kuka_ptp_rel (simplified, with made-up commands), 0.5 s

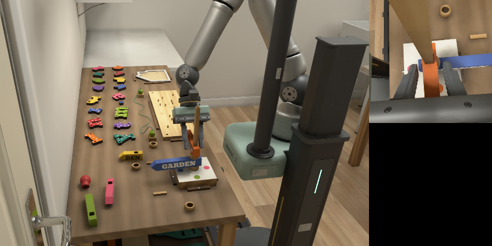R joints -38 29 49 132 25 34 63, -34 362 108, -58 0 -81, 0 100 0, 36. Torso joints 478. Base. Camera -915 607 679, 86 -21 -48, -21 -98 4

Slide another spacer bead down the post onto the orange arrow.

PTP_REL {A1 4.07, A2 -4.32, A3 0.31, A4 -3.32, A5 0.39, A6 7.90, A7 0.41}
